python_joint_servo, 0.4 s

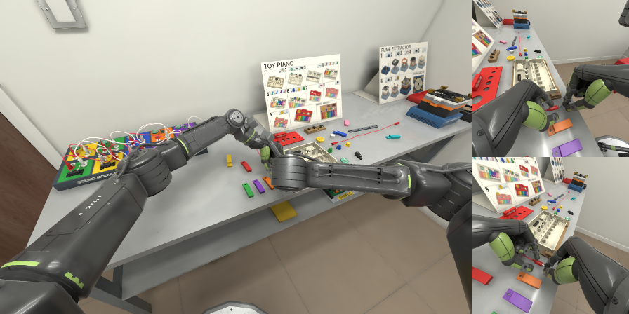R joints 84 31 -92 118 43 -106 147, 491 -110 37, 34 21 -92, 56 -83 1, 0, tips 15 38 125, 18 49 125, 6 44 69, -10 41 61, -21 40 55. L joints 77 6 -75 45 120 -70 -18, 526 -87 32, -57 -30 -76, -49 87 2, 6, tips 15 -32 124, 15 -63 126, 7 -44 74, -10 -40 66, -21 -39 60. Torso joints 243. Base. Head 6 42. Camera 106 8 469, 74 7 -67, 10 -100 0
right.servo_j([1.471, 0.532, -1.609, 2.061, 0.750, -1.853, 2.560])
right.gripper.move(0.000)
right.move_thumb(0.015, 0.038, 0.125)
right.move_index(0.018, 0.049, 0.125)
right.move_middle(0.006, 0.044, 0.069)
right.move_ring(-0.010, 0.041, 0.061)
right.move_little(-0.021, 0.040, 0.055)
left.servo_j([1.337, 0.102, -1.311, 0.788, 2.086, -1.225, -0.312])
left.gripper.move(0.006)
left.move_thumb(0.015, -0.032, 0.124)
left.move_index(0.015, -0.063, 0.126)
left.move_middle(0.007, -0.044, 0.074)
left.move_ring(-0.010, -0.040, 0.066)
left.move_little(-0.021, -0.039, 0.060)
torso.move(0.243)
base.move(0.000, 0.000, 0.000)
head.move(0.100, 0.733)

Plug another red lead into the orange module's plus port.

right.servo_j([1.482, 0.546, -1.642, 2.031, 0.742, -1.796, 2.544])
right.move_thumb(0.015, 0.041, 0.123)
right.move_index(0.018, 0.051, 0.125)
right.move_middle(0.006, 0.044, 0.070)
right.move_ring(-0.010, 0.041, 0.063)
right.move_little(-0.021, 0.040, 0.056)
left.servo_j([1.340, 0.058, -1.307, 0.717, 2.084, -1.227, -0.327])
left.move_index(0.016, -0.063, 0.125)
left.move_middle(0.006, -0.044, 0.075)
left.move_little(-0.021, -0.039, 0.059)
torso.move(0.240)
